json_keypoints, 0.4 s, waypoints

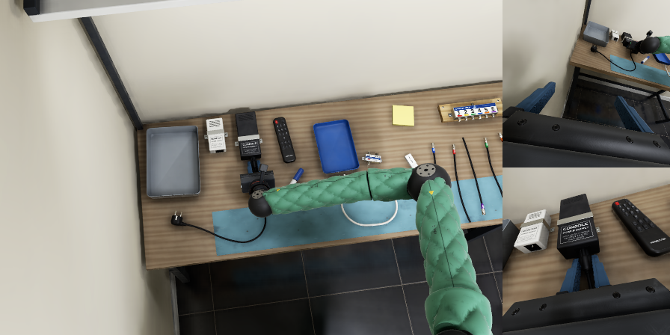R 755 -589 18, 50 -65 -57, -79 -61 0, 22. L 644 70 188, 50 -68 -54, -79 -62 4, 110. Camera 483 -73 1696, 16 -28 -95, -86 -50 1
{"right": {"points": [694.4, -510.9, 86.1, 771.3, -576.0, 17.6, 738.5, -601.5, 17.7]}, "left": {"points": [583.7, 150.8, 252.4, 592.7, 29.7, 190.2, 694.9, 109.8, 184.8]}}

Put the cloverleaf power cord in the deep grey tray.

{"right": {"points": [685.2, -497.9, 90.3, 753.2, -569.5, 21.4, 737.4, -581.8, 21.4]}, "left": {"points": [583.5, 151.1, 252.4, 592.5, 29.9, 190.2, 694.7, 110.0, 184.7]}}
